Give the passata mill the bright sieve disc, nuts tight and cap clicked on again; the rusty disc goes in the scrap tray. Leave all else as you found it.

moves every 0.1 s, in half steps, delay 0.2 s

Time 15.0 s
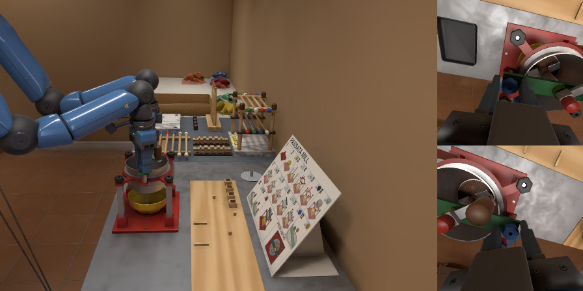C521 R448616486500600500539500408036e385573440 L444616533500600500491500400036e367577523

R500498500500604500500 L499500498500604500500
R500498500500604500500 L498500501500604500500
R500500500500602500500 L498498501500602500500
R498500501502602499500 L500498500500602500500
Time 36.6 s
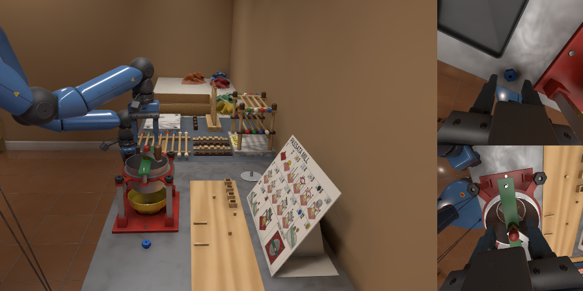C521 R445606517500600500599500512055e390559459 L418658555500600500538500408046e344585525

hold
R499502498
hold
R500502500500500500497
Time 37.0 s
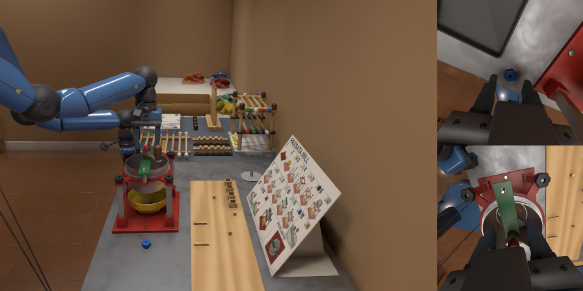C521 R445611517500600500600500510055e390559459 L418657554500600500538500408046e344585525

R500510500
R499522498
R499528498
R500528500
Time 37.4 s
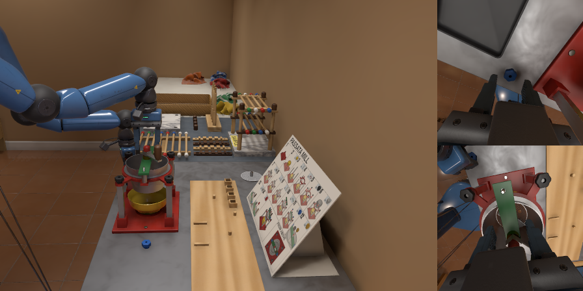C521 R445613517500600500600500510055e390559459 L418658554500600500538500408046e344585525

R500526500
R500522500
R500514500
R500504500500500500497
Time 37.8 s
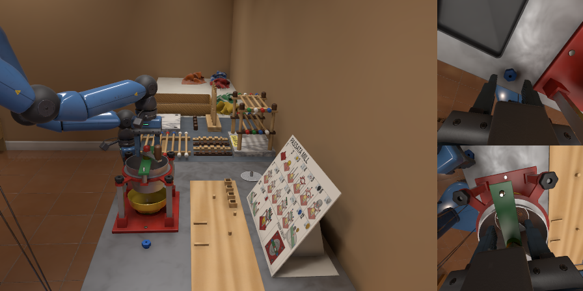C521 R445619517500600500600500510052e390559459 L418657554500600500538500408046e344585525

hold
R500498500500500500460
hold
hold
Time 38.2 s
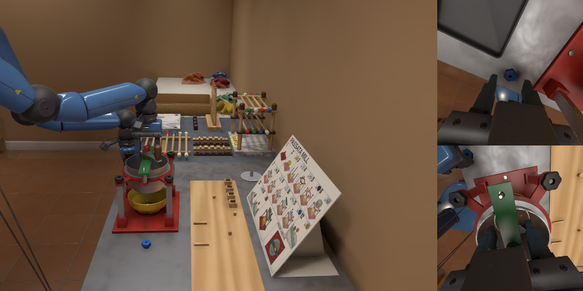C521 R445620517500600500600500510051e390559459 L418658554500600500538500408046e344585525

hold
R499498498
R499488498
R500476500
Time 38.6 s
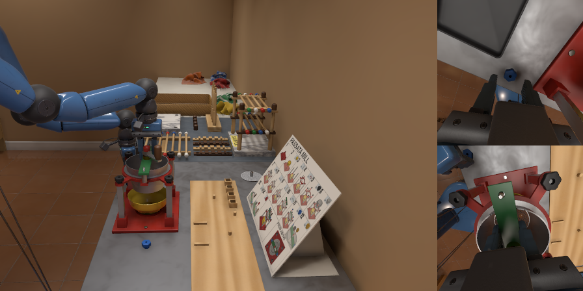C521 R445620517500600500599500510031e390559459 L418658554500600500538500408046e344585525

R498468501
R500462500 L500496500
R500448500 L500480500
R500434500 L504460498500502500500
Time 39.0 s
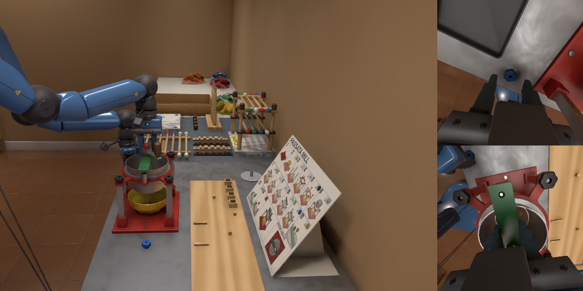C521 R445614517500600500600500510031e390560459 L418657555500600500538500408046e344585525

R498428501 L512436497501506497500
R499428498 L519414493500508496500
R508442490 L528402489500512496500
R521460479 L534398484500516496497
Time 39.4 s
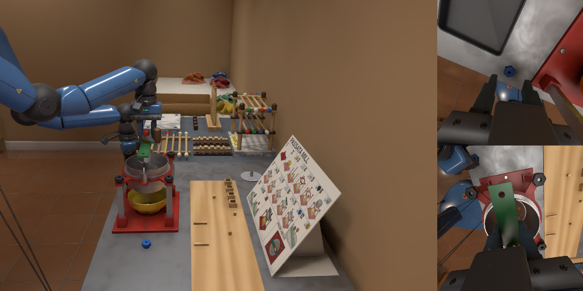C521 R445602517500600500600500510031e391558460 L420647554501600500535500406046e344585525

R542474463 L538400473500518496500
R560482448 L540404462502518495500
R570486437 L538416445502520495500
R574486432 L537428428502520495500
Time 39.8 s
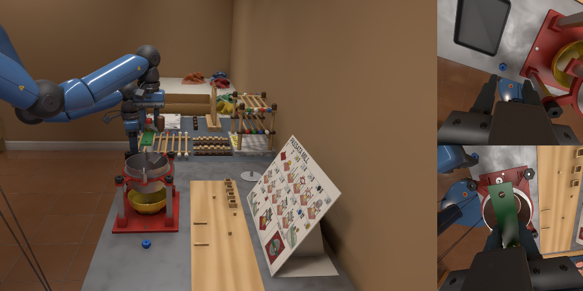C521 R452594511499600500599501510031e397555458 L427625550505600500524499403044e351583525

R574484431 L537446412500520496500
R569486435 L537464404500520496497
R558488444 L540484400501520497500
R544490457 L541500404499518498500
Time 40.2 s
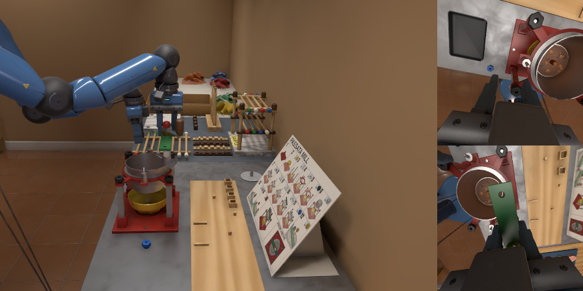C521 R468591497499600500599501510031e406551452 L436611533509600501509500400040e357581521

R521494479 L537518419499514498500
R501498497 L529530438499510498500
R494498505 L515534462499506498500
L506532484
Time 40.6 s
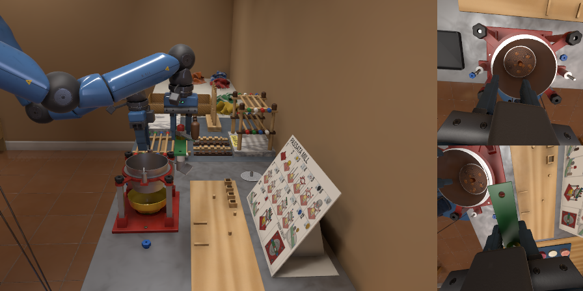C521 R476591489499600500599501510031e409549449 L445613512510599500496501400040e363579515

L500520496
hold
hold
hold
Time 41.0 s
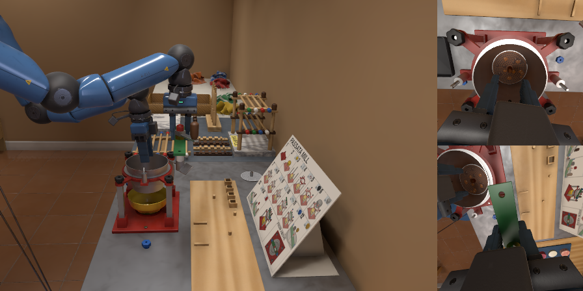C521 R475591490500600500599500510031e409549449 L446618510511599500495500400040e362579514

hold
hold
L498498501
R498494501
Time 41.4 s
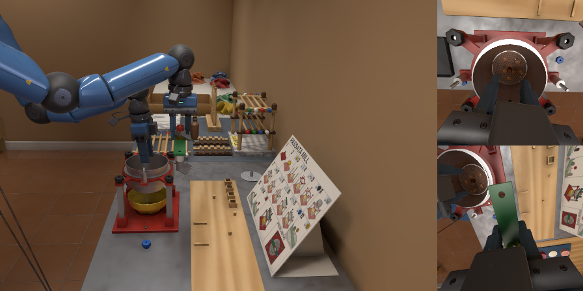C521 R476591490499600500600501510031e409549449 L446618510511599500495500400040e362579514

hold
hold
hold
L498520501500502500497
L498544501500502500495
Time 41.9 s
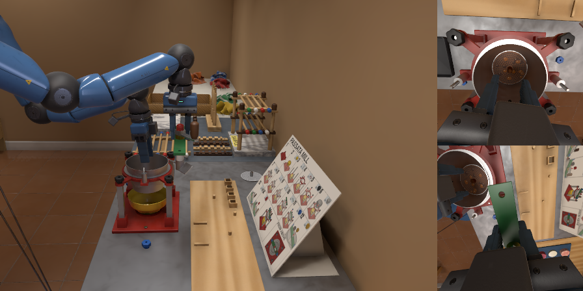C521 R475590490500600500599501510031e409549450 L446618510511599500495500400040e362579514

L499562498
L499568498
L497558499
L498542501500500500500
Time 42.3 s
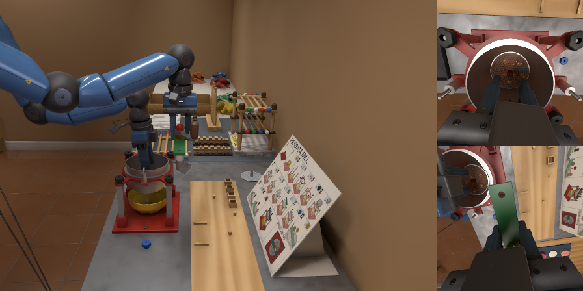C521 R475590490500600500600500510031e409549450 L446628510511599499494500400035e360580515

L500532500
L500526500500500500465
L497516499
hold
